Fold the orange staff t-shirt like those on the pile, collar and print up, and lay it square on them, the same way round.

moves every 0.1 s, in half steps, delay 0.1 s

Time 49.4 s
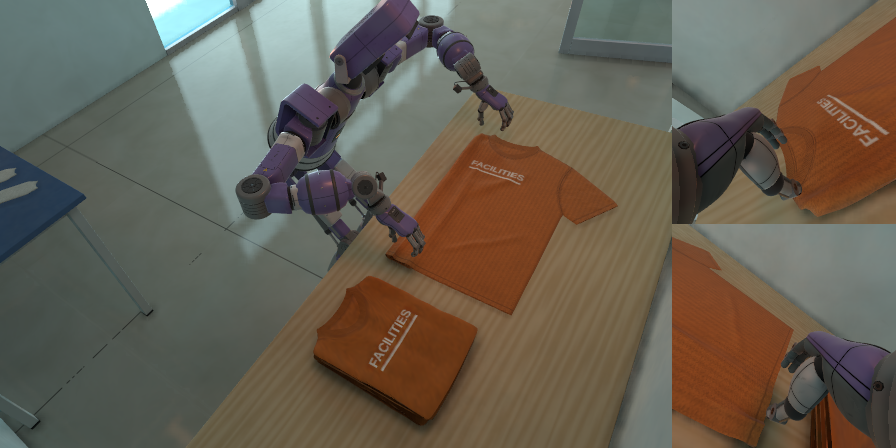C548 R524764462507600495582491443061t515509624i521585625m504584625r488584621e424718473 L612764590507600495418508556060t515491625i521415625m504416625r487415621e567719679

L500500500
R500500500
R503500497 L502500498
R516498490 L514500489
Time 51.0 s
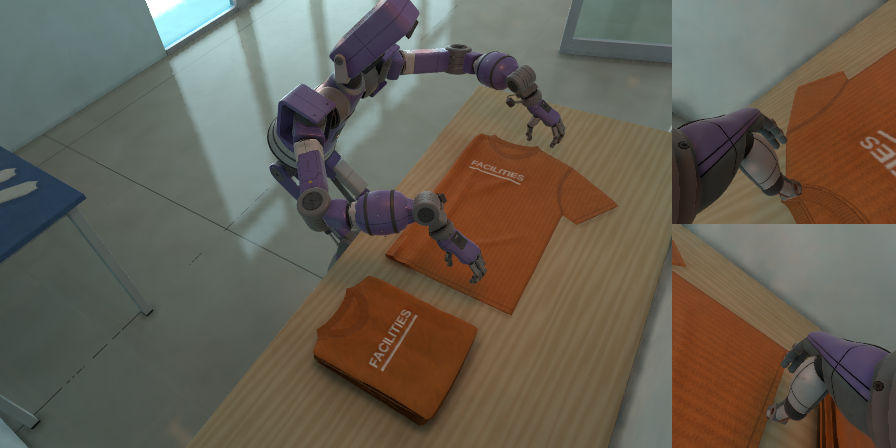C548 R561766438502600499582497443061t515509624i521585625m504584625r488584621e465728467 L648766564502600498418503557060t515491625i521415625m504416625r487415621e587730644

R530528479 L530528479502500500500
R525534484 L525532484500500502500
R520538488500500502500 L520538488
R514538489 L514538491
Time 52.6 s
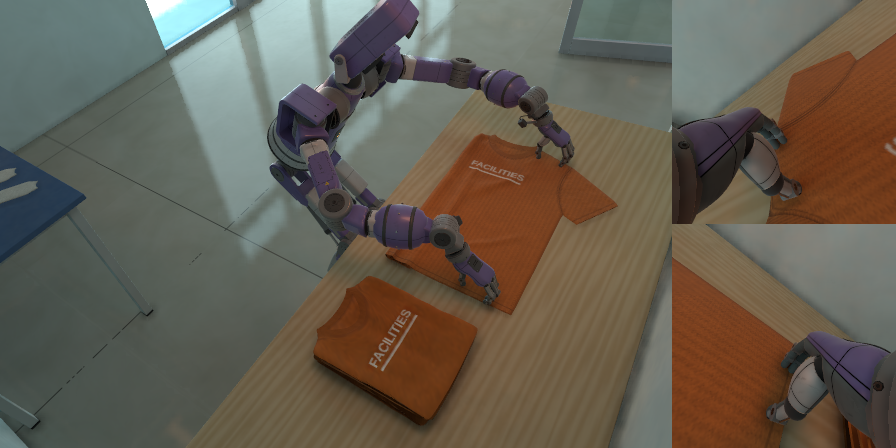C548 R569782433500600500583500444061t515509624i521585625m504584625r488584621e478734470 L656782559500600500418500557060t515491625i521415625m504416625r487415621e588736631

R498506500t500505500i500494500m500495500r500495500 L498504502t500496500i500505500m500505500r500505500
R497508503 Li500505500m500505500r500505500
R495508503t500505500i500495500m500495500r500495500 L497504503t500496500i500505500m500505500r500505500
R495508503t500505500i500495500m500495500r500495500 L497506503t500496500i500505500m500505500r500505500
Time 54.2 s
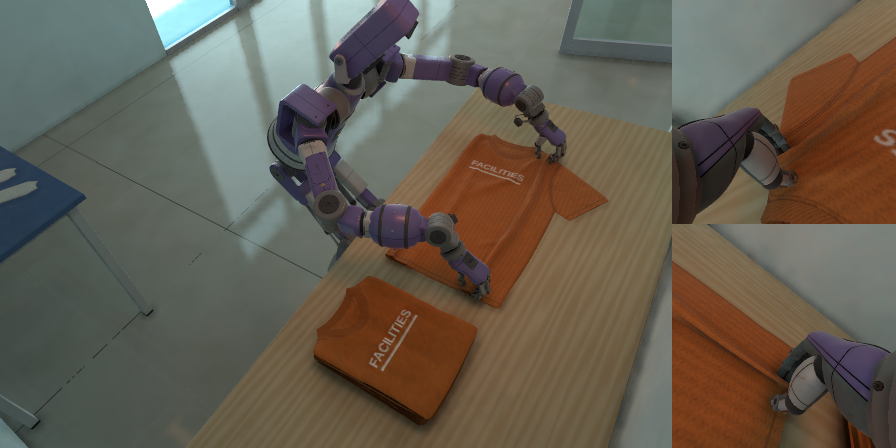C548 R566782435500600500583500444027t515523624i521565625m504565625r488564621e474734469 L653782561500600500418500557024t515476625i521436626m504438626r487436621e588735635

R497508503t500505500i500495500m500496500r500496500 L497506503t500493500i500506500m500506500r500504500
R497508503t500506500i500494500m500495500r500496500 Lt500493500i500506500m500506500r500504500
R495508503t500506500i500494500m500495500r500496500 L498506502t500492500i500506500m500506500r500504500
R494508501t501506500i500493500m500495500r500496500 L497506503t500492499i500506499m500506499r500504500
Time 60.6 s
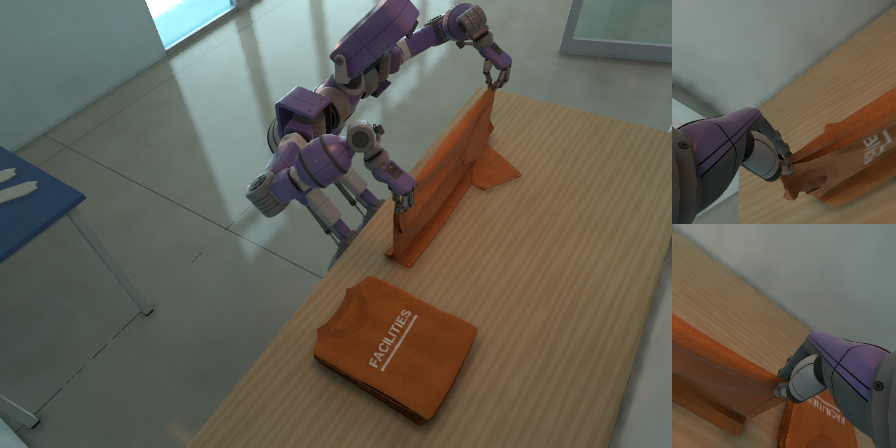C548 R520726466500600500582500443000t515536625i522551626m504552627r488547622e434713469 L607726593500600500418500557001t514464625i521449626m504448627r487452622e574714672

R486488509 L486488509
R493492504 L493494506
hold
hold
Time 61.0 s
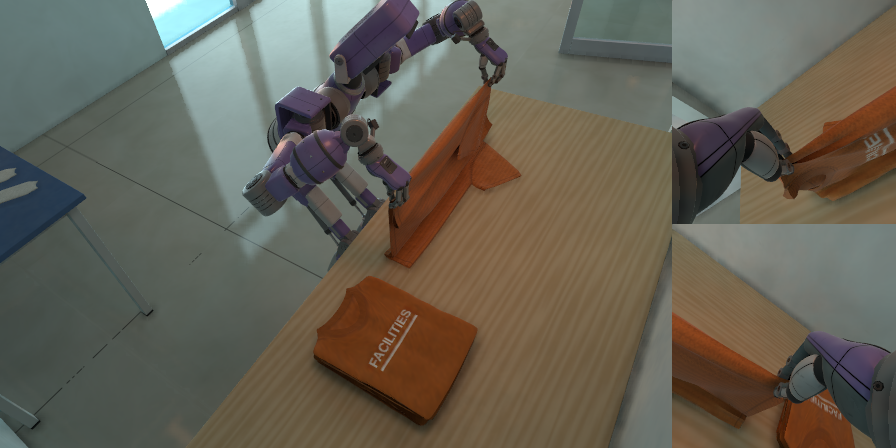C548 R517724468500600500583500444000t515536625i522551626m504552627r488547622e433712470 L604724595500600500418500557001t514465625i521449626m504448627r487452622e573713673

hold
hold
hold
hold
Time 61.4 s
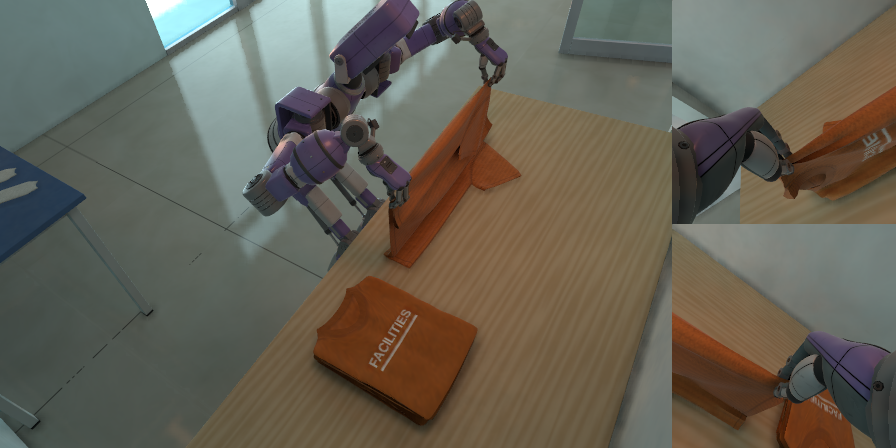C548 R517724468500600500583500444000t515536625i522551626m504552627r488547622e433712470 L605724595500600500418500557001t514464625i521449626m504448627r487452622e573713673

hold
hold
hold
hold
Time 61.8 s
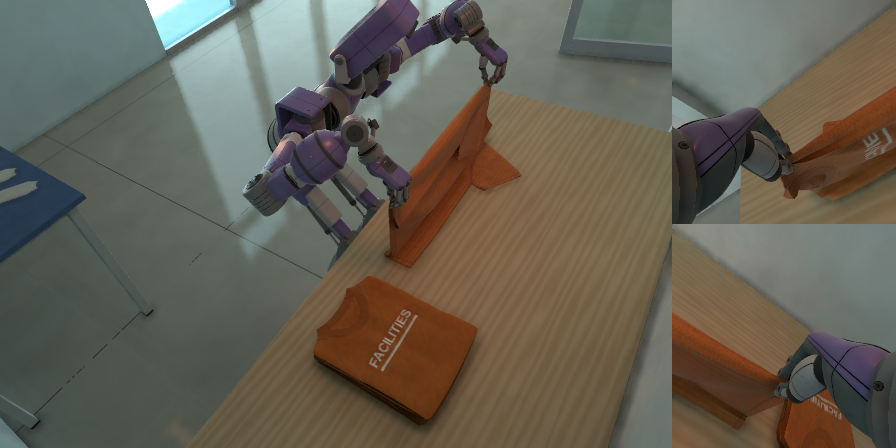C548 R517724468500600500583500444000t515536625i522551626m504552627r488547622e433712470 L605724595500600500418500557001t514464625i521449626m504448627r487452622e573713673

hold
hold
R498504500 L498504500
R497510503 L498510502
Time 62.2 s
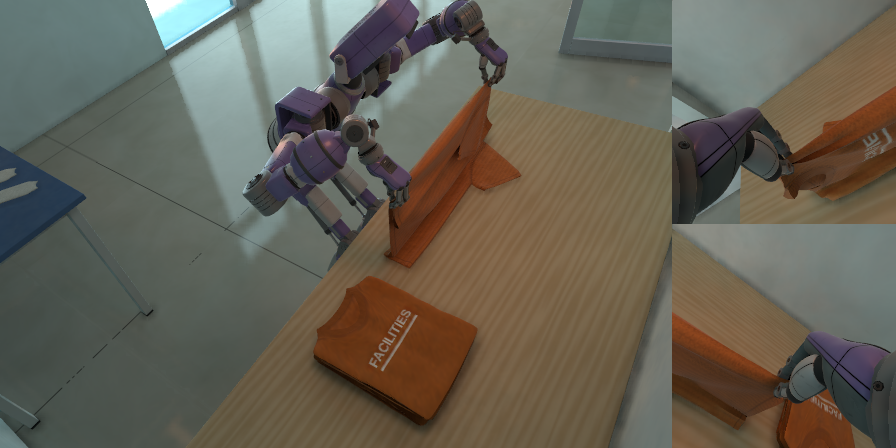C548 R517724468500600500583500444000t515536625i522551626m504552627r488547622e433712470 L605724595500600500418500557001t514464625i521449626m504448627r487452622e573713673

R497516503 L497514503
R498518502 L498518502
R503522497 L503524497
R510524492 L511524494
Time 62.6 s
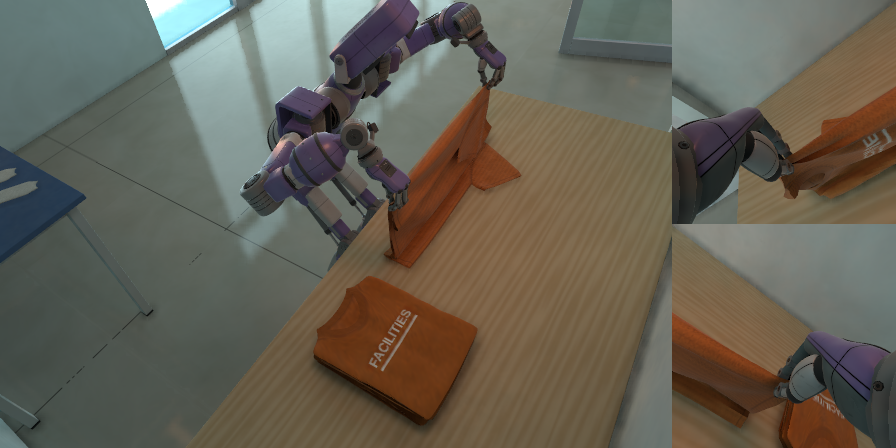C548 R517727468500600500583500444000t515536625i522551626m504552627r488547622e431713470 L604727595500600500418500557001t514465625i521449626m504448627r487452622e572714675

R517526486 L518524488
R523526485 L523524485
R529524481 L529526481
R532524479 L532526479
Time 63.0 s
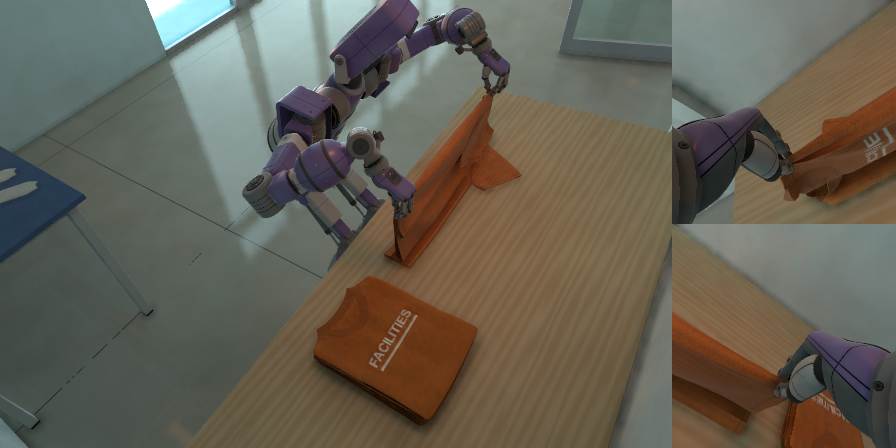C548 R521733465500600500583500443000t515536625i522551626m504552627r488547622e432714470 L608733592500600500418500557001t514465625i521449626m504448627r487452622e572715674

R532526477 L532526479
R528528480 L530526479e513502483
R529530481 L528528480e511504485
R527530482e518502496 L527528482
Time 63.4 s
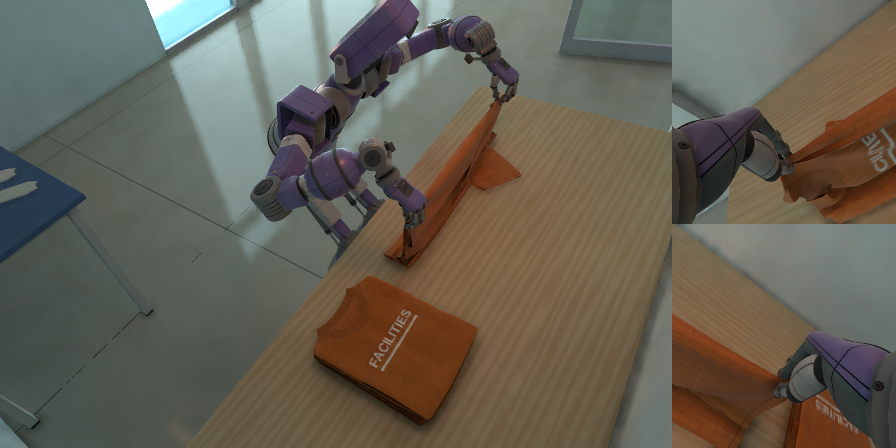C548 R528739460500600500583500444000t515536625i522551626m504552627r488547622e438717468 L616739587500600500418500557001t514465625i521449626m504448627r487452622e576717669

R527532482 L527532482
R526530480 L529532481
R527534482 L527534482
R529534481 L527534482
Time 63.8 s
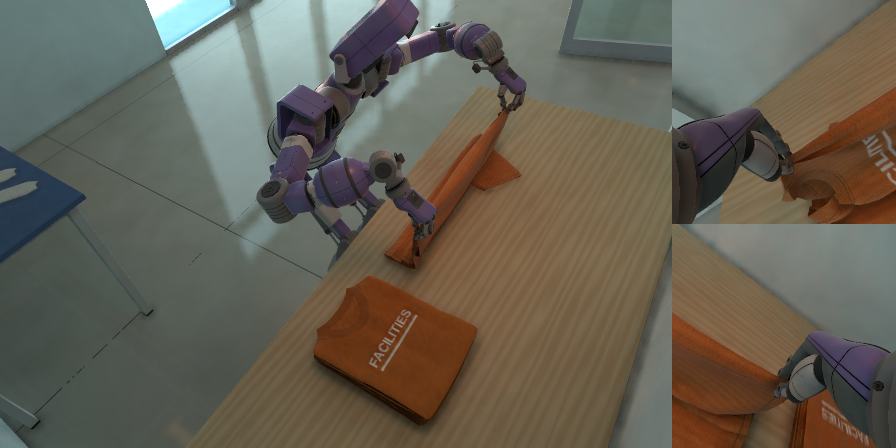C548 R534745457500600500583500444000t515536625i522551626m504552627r488547622e441718468 L621745583500600500418500557001t514465625i521449626m504448627r487452622e578719666

R527534482 L527534482
R526534480 L529532481
R527532482 L527530482
R527532482 L529532481
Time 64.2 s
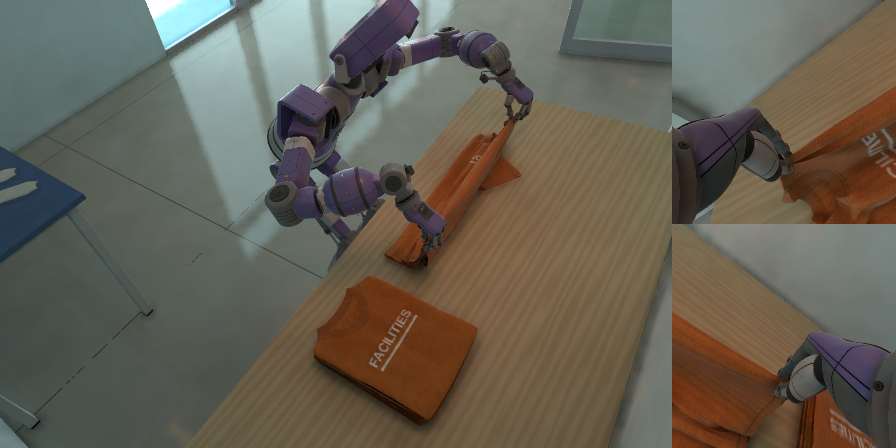C548 R539753453500600500583500444000t515536625i522551626m504552627r488547622e445721467 L627753579500600500418500557001t514465625i521449626m504448627r487452622e580722663

R527532482 L529532481
R526530480 L527532482
R529532481 L527532482
R527532482 L527530482
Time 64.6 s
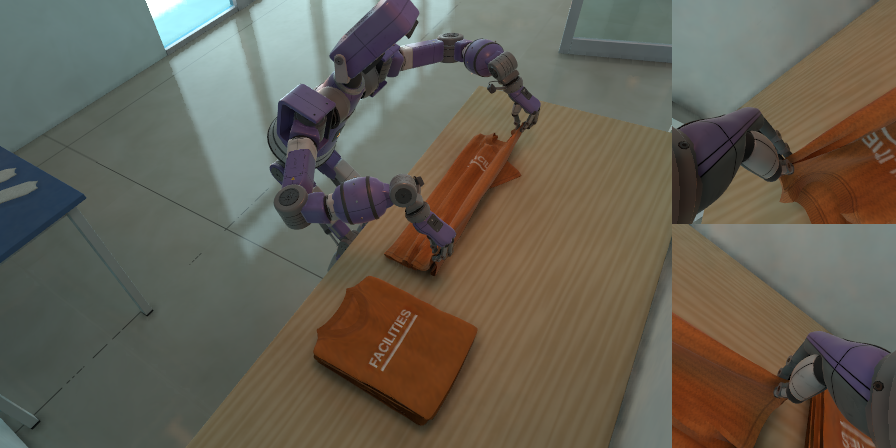C548 R545759448500600500583500444000t515536625i522551626m504552627r488547622e450724466 L633760575500600500418500557001t514465625i521449626m504448627r487452622e582725658

R527532482 L529530481
R528530480 L529532481
R528530480 L529532481
R529532481 L528532480
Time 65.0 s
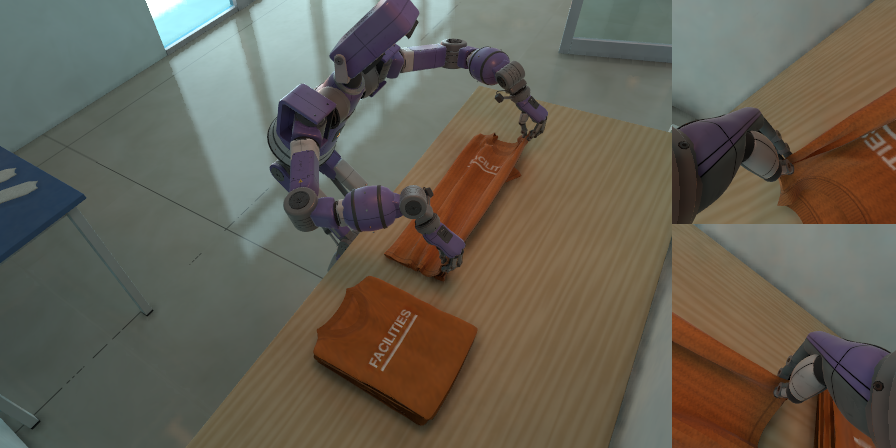C548 R551766444500600500583500444000t515536625i522551626m504552627r488547622e456727466 L639766571500600500418500557001t514465625i521449626m504448627r487452622e584728652

R528532480 L530530479
R528528480 L529528481
R529526481 L527526482
R527524482 L525526482
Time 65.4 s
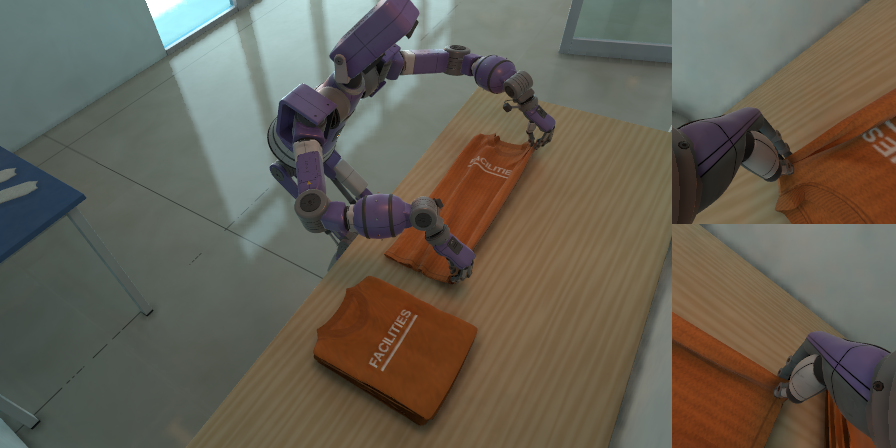C548 R558773440500600500583501444000t515536625i522551626m504552627r488547622e463730467 L645773567500600500418500557001t514465625i521449626m504448627r487452622e586731646

R523520483 L523520485
R519520486 L522518487
R516516490 L518514488
R514514491 L514514491
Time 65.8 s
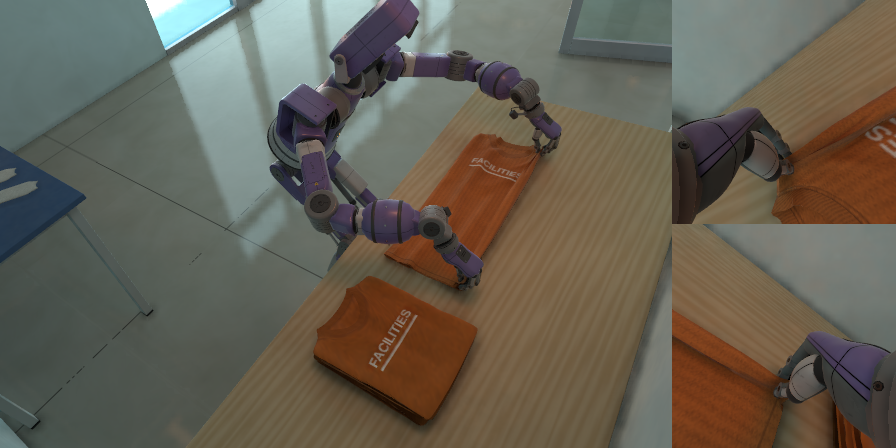C548 R562777437500600500583500444000t515536625i522551626m504552627r488547622e469732468 L650777564500600500418500557001t514465625i521449626m504448627r487452622e587734640

R511510494 L510510492
R507508494 L509508494
R505504497
hold
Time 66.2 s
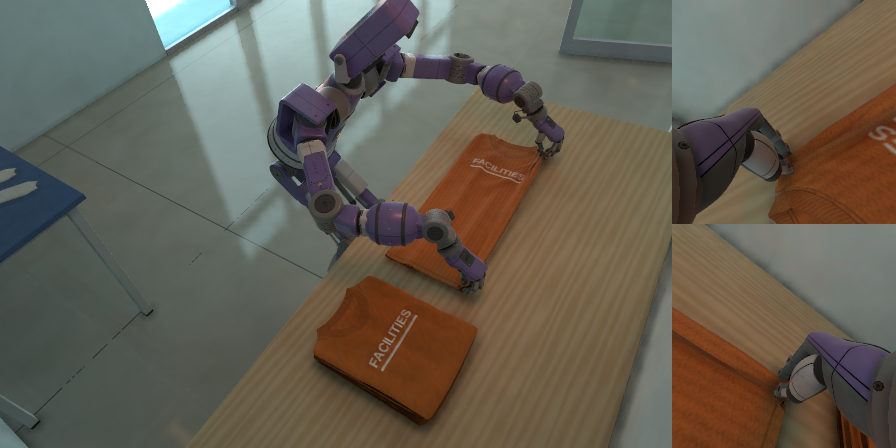C548 R564779435500600500583500444000t515536625i522551626m504552627r488547622e472733469 L652779562500600500418500557001t514465625i521449626m504448627r487452622e588735637

hold
hold
hold
hold
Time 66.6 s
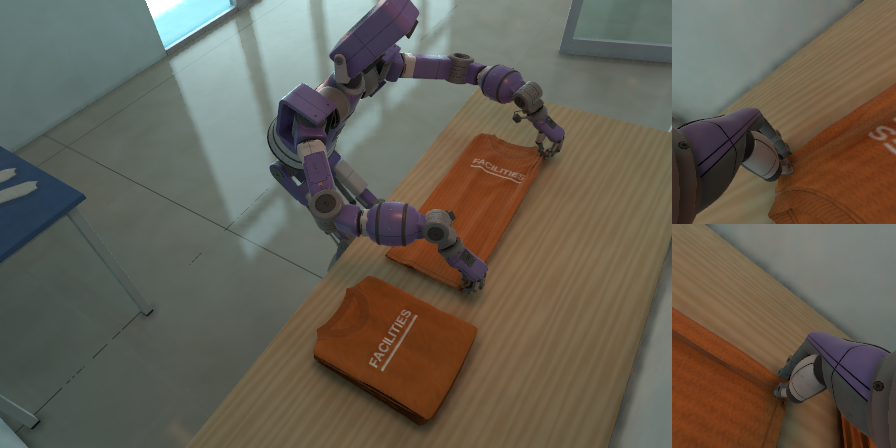C548 R565779435500600500583500444000t515536625i522551626m504552627r488547622e472733469 L652779562500600500418500557001t514465625i521449626m504448627r487452622e587735637

hold
hold
R502500498 L504500499t506458478i498523488
R505500495t504531485i498485493m500494495r499507502 L505500497t504470487i499513494m500506496r500493501
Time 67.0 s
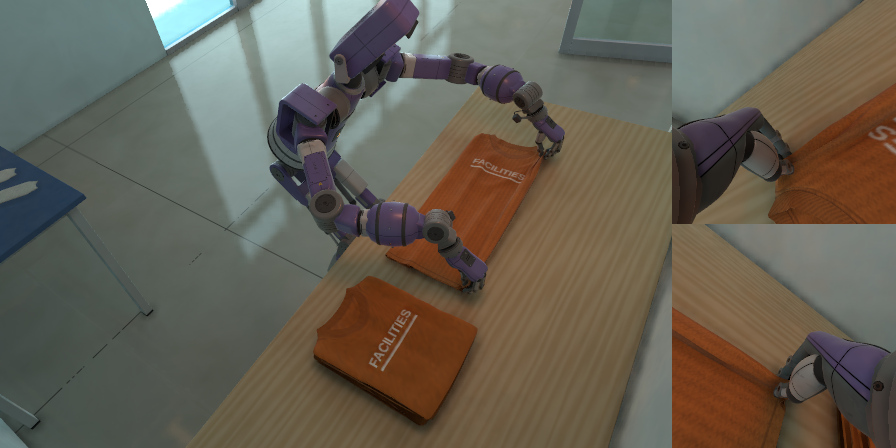C548 R565779435500600500583500444000t515536625i522551626m504552627r488547622e472733469 L652779562500600500418500557001t514465625i521449626m504448627r487452622e587735637

R507498494t501501498i499510500m499514499r499518502 L507498494t501500498i500489500m500487499r499481502
R505498495t501475500i501529500m500527499r498534500 L507498496t501524500i500473500m500475500r500469501
R505498497t502470500i503529500m500530499r500528500 L505498497t500531500i499469499m500471499r500471499
R507498496t501472500i502524499r501516498 L505498495t500527500i499476499m500480499r501483498
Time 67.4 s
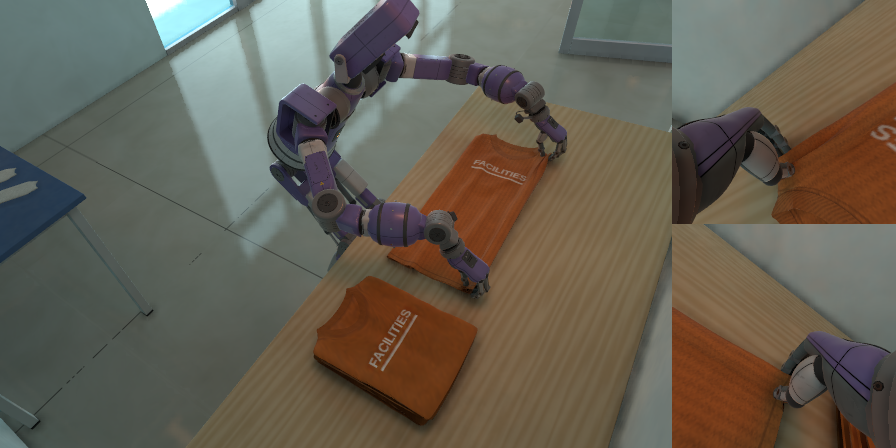C548 R566779434500600500582500443028t515526625i520568626m504571626r486572623e473733469 L653779562500600500418500557028t515474625i521431626m504430627r486428624e588734635

R507498496t500489499r501508498 L505498495t500510499i500490499r501492498
R505498497m500502500 L505498495i500498500
R505498497t500501500i500501500r500503500 L505498497t500499500m500499500
R505496495 L505496497
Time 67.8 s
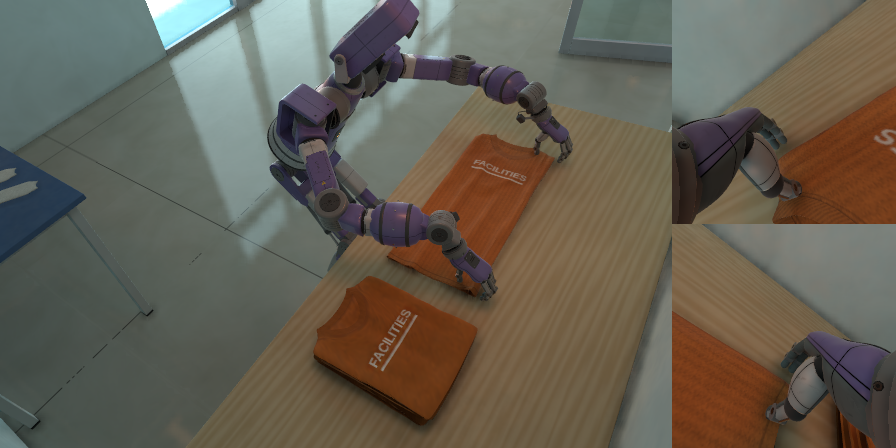C548 R567779434500600500583500444062t515508624i521585625m504585625r487585621e475732469 L654779560500600500418500557060t515491624i521415625m504416625r487415621e588734634

R505490497 L505490497
R503484497 L503482497e505486497
R502474500 L502472500
R500464500 L502464500
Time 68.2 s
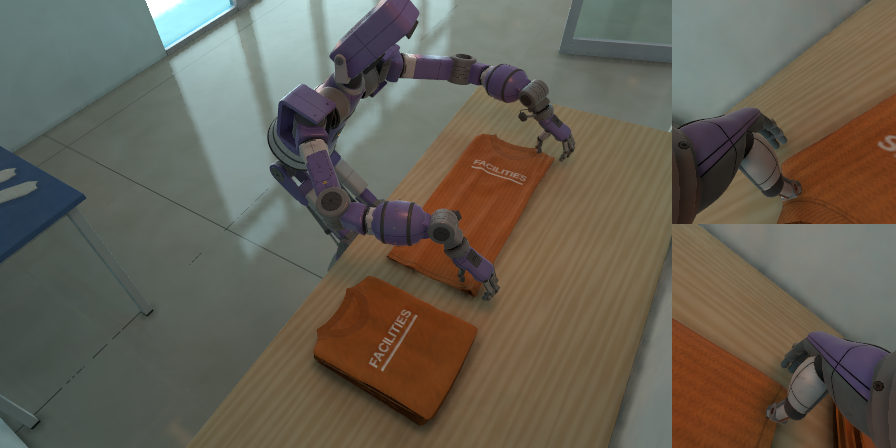C548 R568776433500600500583500444061t515509624i521585625m504585625r487585622e476732469 L655776560500600500418500557060t515491624i521416625m504416625r487415621e589733633

R498460502 L498462502
R495462503 L493462506
R489460506 L490462508
R484460510 L486460509
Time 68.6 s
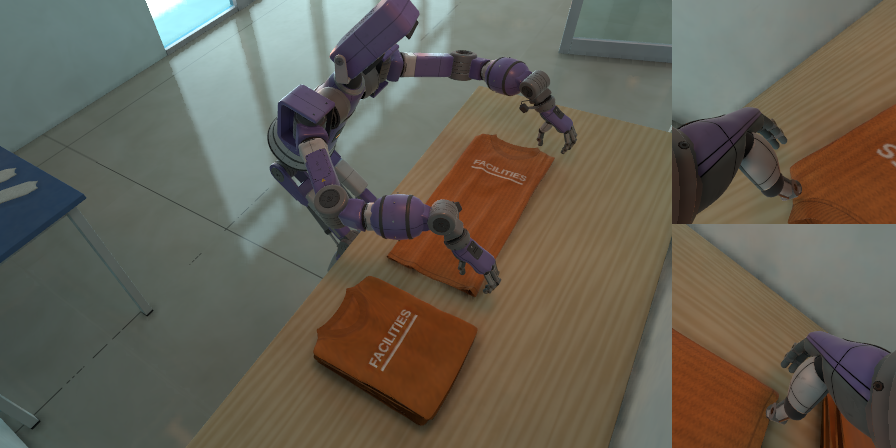C548 R567768433500600500583500444061t515509624i521585625m504585625r487585622e476729469 L654768561500600500418500557060t515491624i521416625m504416625r487415621e589730633

R480462512 L480462512
R481464514 L479464515
R482470512 L480470512
R484480510 L486480509
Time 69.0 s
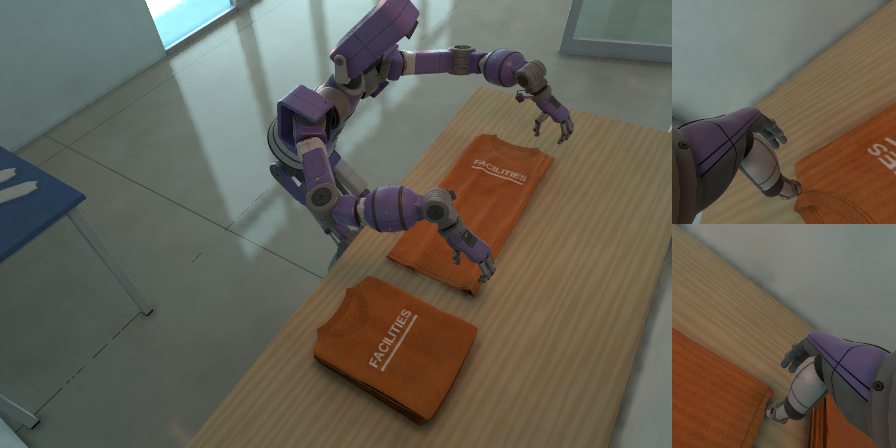C548 R563760436500600500583500444061t515509624i521585625m504585625r487585622e472726467 L650760563500600500418500557060t515491624i521416625m504416625r487415621e589727638

R491490506 L493490506
R498496502
L500500500
hold
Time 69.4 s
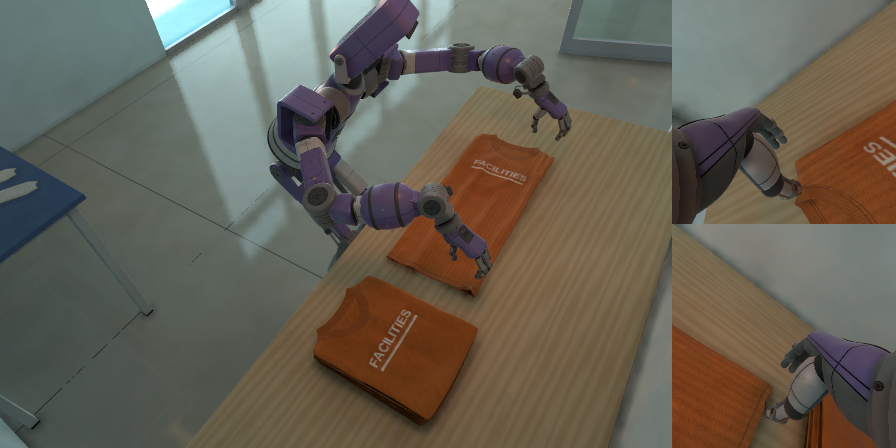C548 R562758437500600500583500444061t515509624i521585625m504585625r487585622e470725467 L649758564500600500418500557060t515491624i521416625m504416625r487415621e589726640

hold
hold
R500496500e498492500 L500496500
R500482500e498482500 L500482500e499500494
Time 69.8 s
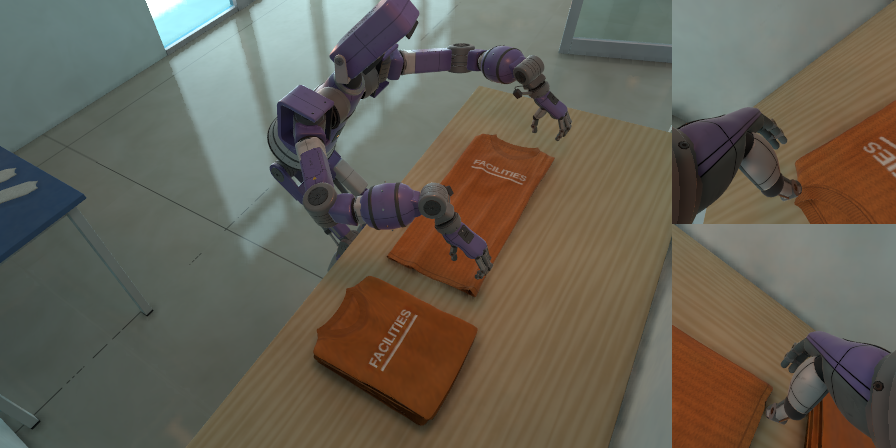C548 R562758437500600500583500444061t515509624i521585625m504585625r487585622e470725467 L649757564500600500418500557060t515491624i521416625m504416625r487415621e589726639

R500464500e500472502 L500466500e497500486
R500452500e503466503 L500452500e494496481
R500450500500500498500e501462506 L500448500500500498500e494484483
R500458500e499462504 L500458500e493476487
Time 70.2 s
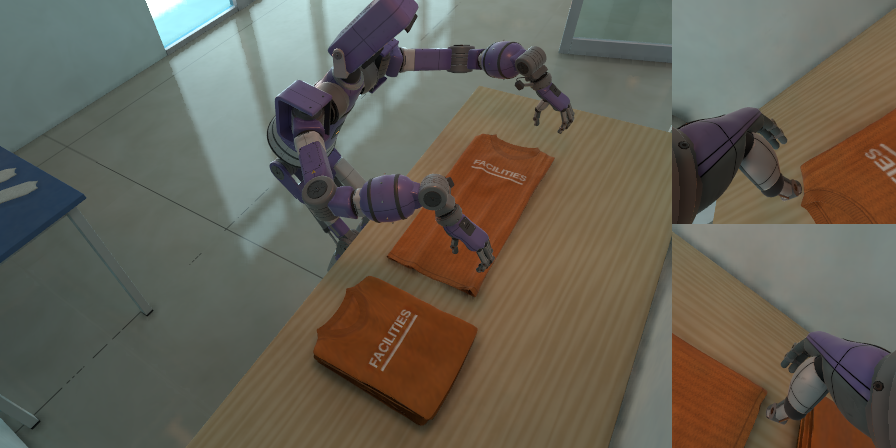C548 R562749437500600500583500444061t515509624i521585625m504585625r487585622e470719467 L649749564500600500418500557060t515491624i521416625m504416625r487415621e588725637

R500456500e501458504 L500456500e494472489
R500458500e501458504 L500458500e495472487
R500460500e501460504 L500460500e495472487
R500464500e501462506 L500464498e493474487
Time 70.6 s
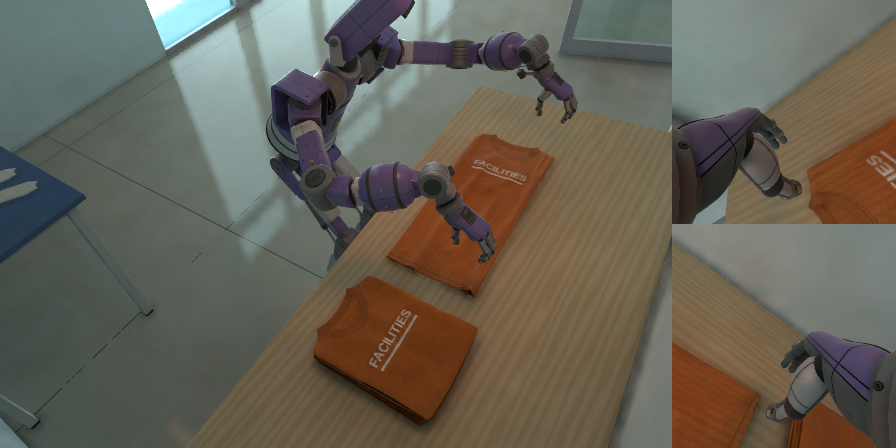C548 R562740437501600500583499444061t515509624i521585625m504585625r487585622e470710468 L649740564501600500418501557060t515491624i521416625m504416625r487415621e587720634

R500462500e501460506 L500462500e493474485
R500466500e501458506 L500466500e491476486
R500484500500500502500e501468506 L500484500500498502500e489484486
R500500500 L500500500e493500487
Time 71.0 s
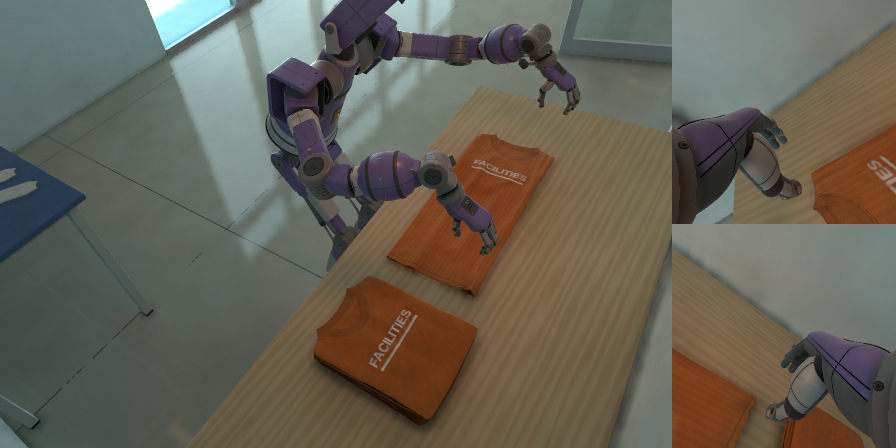C548 R562732437500600500582500443061t515509624i521585625m504585625r487585622e470701470 L649732564501600500418501557060t515491624i521416625m504416625r487415621e585714631

hold
L500502500
hold
hold
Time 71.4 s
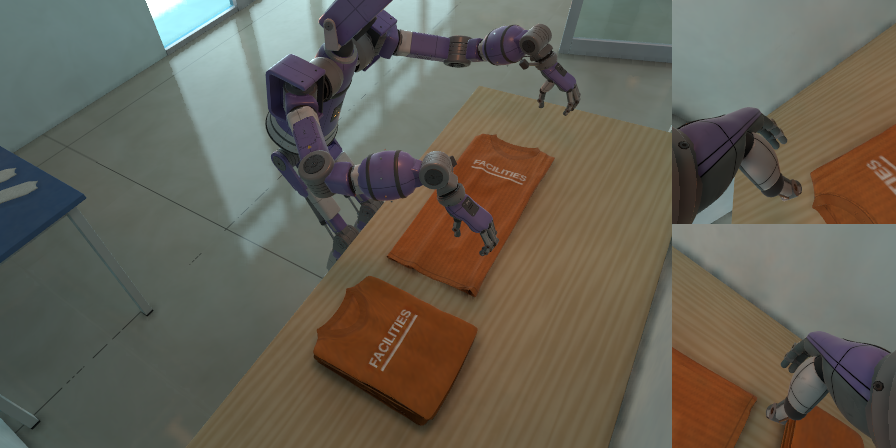C548 R562733437500600500582500443061t515509624i521585625m504585625r487585622e471700470 L649733564500600500417500556060t515491624i521416625m504416625r487415621e584714630

B500501498
B500505490
B500513477
B500521463
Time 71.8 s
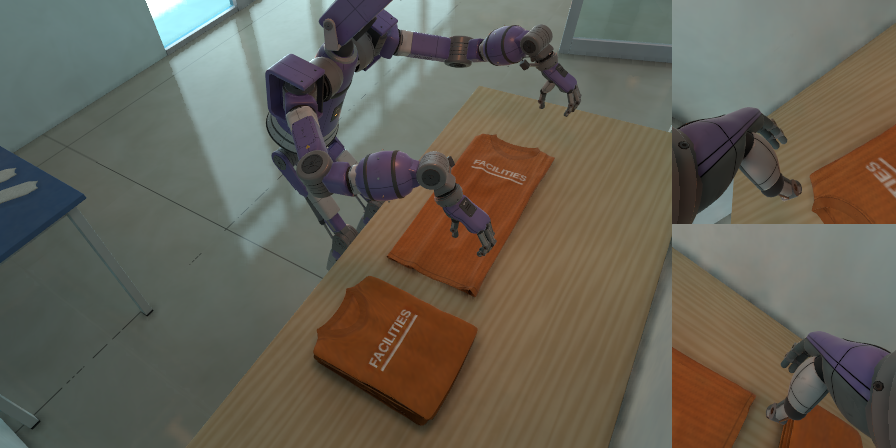C548 R559733436500600500581500442061t515509624i521585625m504585625r487585622e470700471 L649733562500600500418500558060t515491624i521416625m504416625r487415621e585714629

R503498503 B500527452
B500531444
B500533441
B500533441
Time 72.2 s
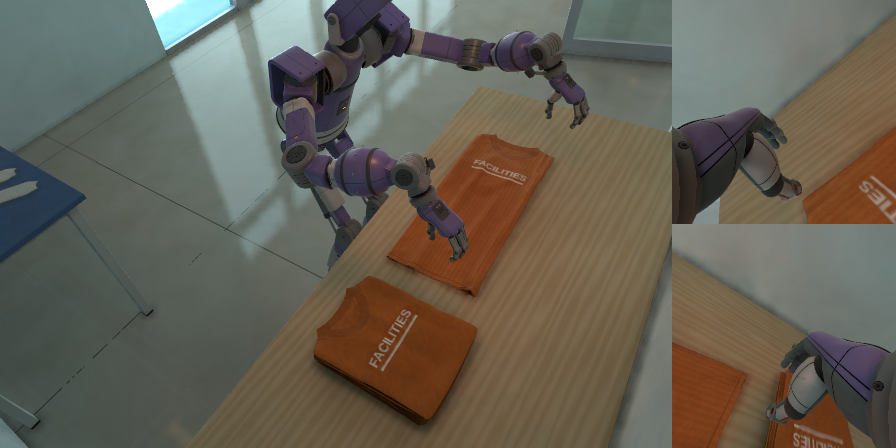C548 R542733434500600500572500431061t515509624i521585625m504585625r487585622e459700480 L649733545500600500428500569060t515491624i521416625m504416625r487415621e595714622

B500530445
B500527452
B500520464
B500513476
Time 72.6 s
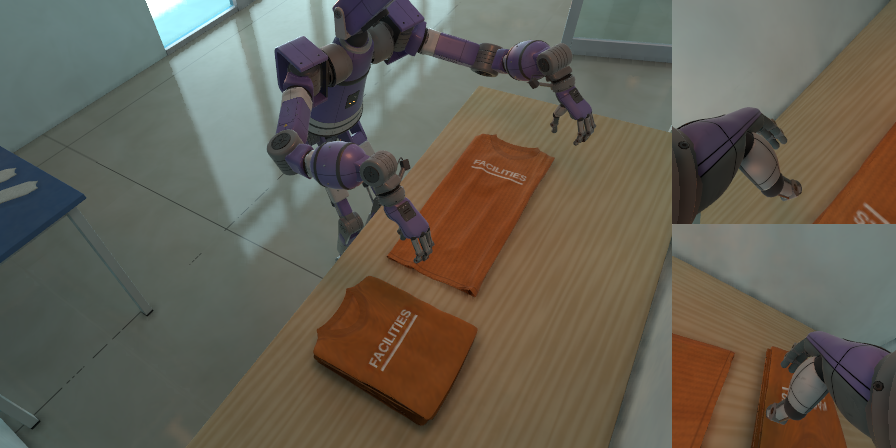C548 R524733435500600500560500420061t515509624i521585625m504585625r487585622e448700494 L647733528500600500439500580060t515491624i521416625m504416625r487415621e605714611

B500505489
hold
hold
hold
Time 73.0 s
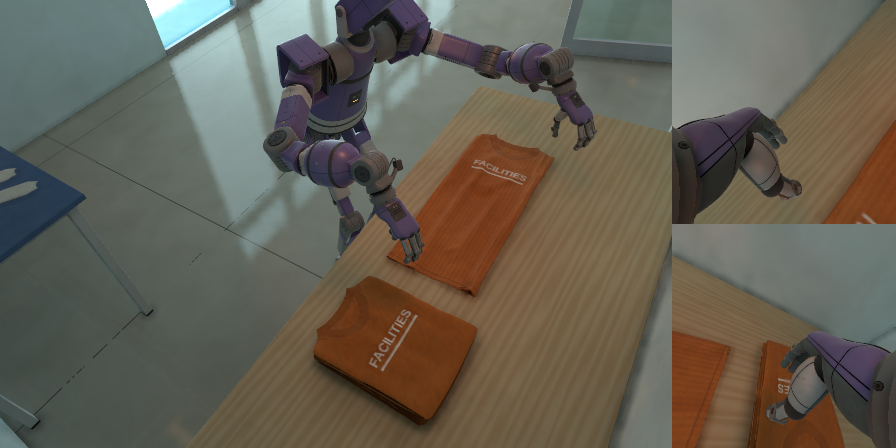C548 R520733435500600500558500418061t515509624i521585625m504585625r487585622e446700497 L646733524500600500442500581060t515491624i521416625m504416625r487415621e608714608

hold
R504500509500502500500 L498502498500502500500
R509502521500504500500 L490502494500504500500
R513504530500504500500 L486502491500504500500
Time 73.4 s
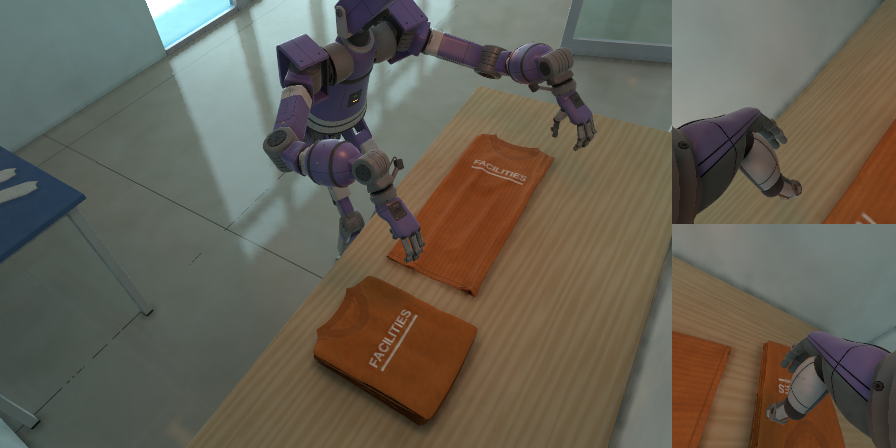C548 R520733437500600500557500418061t515509624i521585625m504585625r487585622e446700497 L645733524500600500443500582060t515491624i521416625m504416625r487415621e608714608

R516504537500506500500 L484504491500506500500
R520506545500508500500 L481506490500508500500
R523506550500508500500 L479506486500510500500
R527508558500510500500 L476508485500510500500
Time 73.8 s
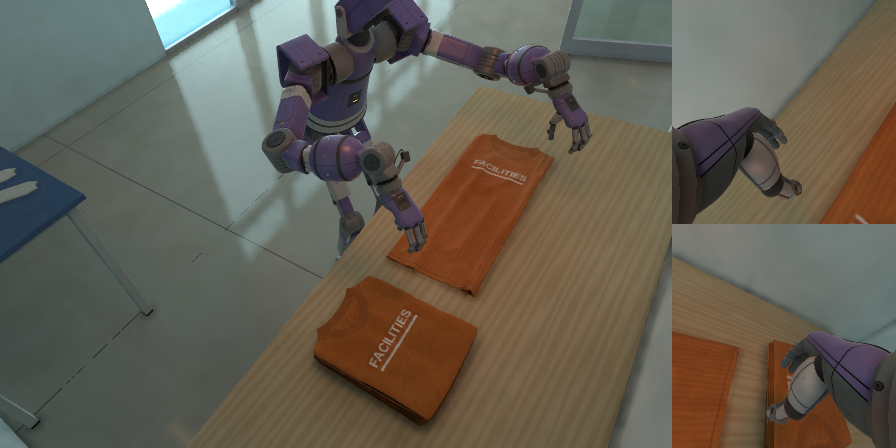C548 R524734445500600500553500415061t515509624i521585625m504585625r487585622e444701498 L642734522500600500447500585060t515491624i521416625m504416625r487415621e607715607

R531508565502512500500 L474508483500510500500
R532510571502512500500 L471510482500512500500
R533510575500512500500 L469510480500514500500
R535512578500514500500 L467512481500516500500
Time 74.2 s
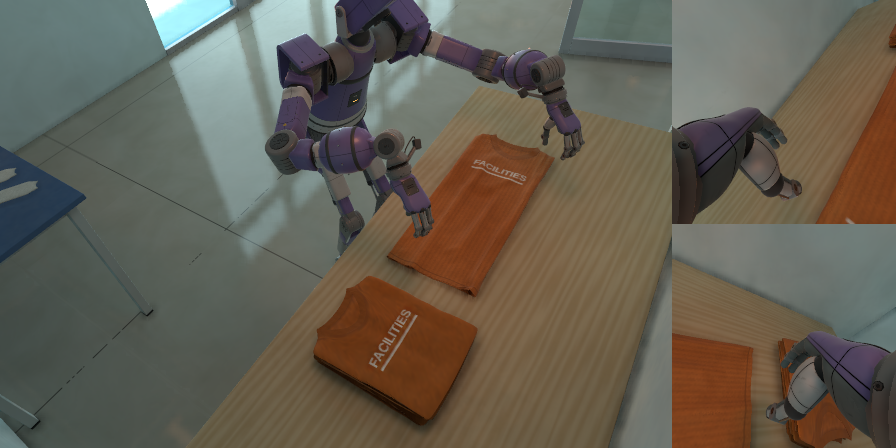C548 R531736459500600500545500411061t515509624i521585625m504585625r487585622e446702498 L636736518500600500454500589060t515491624i521416625m504416625r487415621e606717606

R535512576500516500500 L467512481500516500500
R535514576500516502500 L467514481500516500500
R535514574500516502500 L469514482500516500500
R532514571502516500500 L471514482500516500500
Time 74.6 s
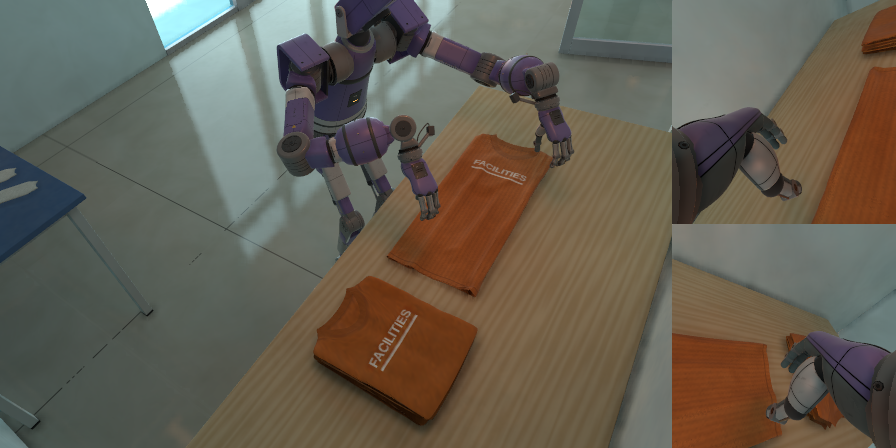C548 R538738476500600499535500406061t515509624i521585625m504585625r487585622e454705497 L629738514500600500465500594060t515491624i521416625m504416625r487415621e605718603

R529514567502516500500 L472514484500516500500
R529516565500516500500e552496503 L474516483500516500500
R530516561500516500500e551478501 L476516485500516500500
R527514558500516502500e552470503 L476514485500516502500
